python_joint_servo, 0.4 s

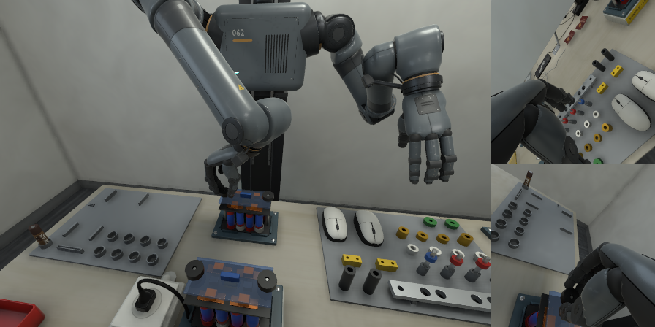R joints 107 23 -126 77 -58 85 -9, 469 -69 857, 0 0 -100, -43 -90 0, 20, tips 17 26 124, 25 63 125, 6 63 125, -13 41 66. L joints -2 38 2 139 26 -103 10, 438 346 946, -13 27 -96, -98 11 16, 96, tips 17 13 122, 29 -106 123, 6 -107 125, -18 -107 121. Torso joints 635. Base. Camera 885 39 1190, -85 -10 -52, -11 99 -2
right.servo_j([1.873, 0.394, -2.203, 1.352, -1.012, 1.476, -0.149])
right.gripper.move(0.020)
right.move_thumb(0.017, 0.026, 0.124)
right.move_index(0.025, 0.063, 0.125)
right.move_middle(0.006, 0.063, 0.125)
right.move_ring(-0.013, 0.041, 0.066)
left.servo_j([-0.040, 0.659, 0.036, 2.422, 0.446, -1.801, 0.179])
left.gripper.move(0.096)
left.move_thumb(0.017, 0.013, 0.122)
left.move_index(0.029, -0.106, 0.123)
left.move_middle(0.006, -0.107, 0.125)
left.move_ring(-0.018, -0.107, 0.121)
torso.move(0.635)
base.move(0.000, 0.000, 0.000)

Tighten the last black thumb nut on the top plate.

right.servo_j([1.851, 0.401, -2.200, 1.321, -0.967, 1.493, -0.100])
right.gripper.move(0.003)
right.move_thumb(0.023, 0.070, 0.103)
right.move_index(0.023, 0.041, 0.116)
right.move_middle(0.006, 0.043, 0.114)
right.move_ring(-0.013, 0.041, 0.061)
left.servo_j([-0.041, 0.659, 0.037, 2.422, 0.446, -1.800, 0.178])
